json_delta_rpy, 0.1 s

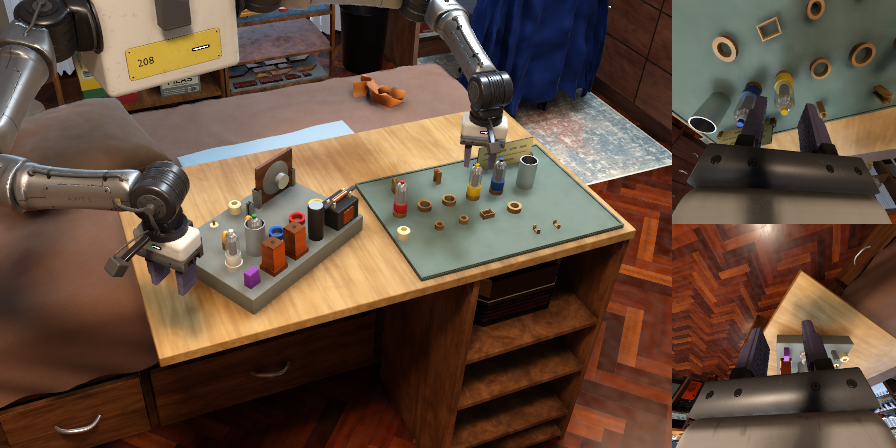R 579 -235 979, 0 0 -100, -87 -49 0, 42. L 488 523 893, 0 0 -100, -67 -74 0, 41. Base. Camera 1488 -525 1829, -65 43 -62, 55 84 1

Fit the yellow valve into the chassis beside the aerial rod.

{"left": {"position": {"x": -0.3, "y": 0.2, "z": -10.0}}}
